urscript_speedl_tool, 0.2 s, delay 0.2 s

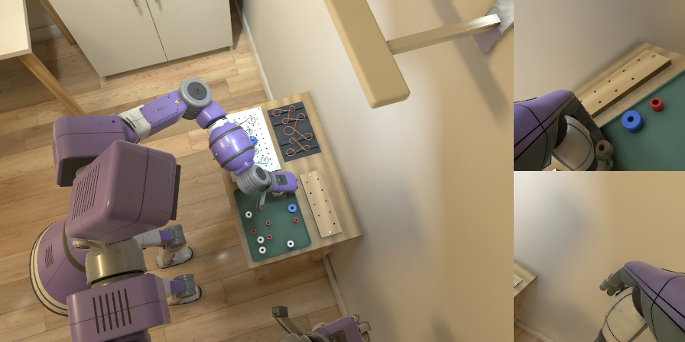R 157 896 -39, 0 100 0, 96 0 27, 96, tips 15 -12 123, 21 106 124, 4 106 125, -13 107 122. L 93 1276 367, 0 100 1, -96 0 -28, 10, tips 15 -28 125, 15 -62 126, 6 -44 74, -10 -40 66. Base. Camera 1298, 0 94 33, 100 0 0

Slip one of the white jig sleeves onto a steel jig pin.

speedl(in_tool([0.000, 0.000, 0.000, 0.00, 0.00, 0.00]), a=5) # right
rq_move(0) # right
set_thumb([0.000, 0.000, 0.000]) # right
set_index([0.000, 0.000, 0.000]) # right
set_middle([0.000, 0.000, 0.000]) # right
set_ring([0.000, 0.000, 0.000]) # right
speedl(in_tool([0.001, -0.001, -0.006, 0.00, 0.00, 0.00]), a=5) # left
rq_move(255) # left
set_thumb([0.001, -0.036, -0.012]) # left
set_index([0.006, 0.037, -0.010]) # left
set_middle([0.000, 0.000, -0.010]) # left
set_ring([0.000, 0.001, -0.013]) # left
set_base([0.000, 0.000, 0.00])
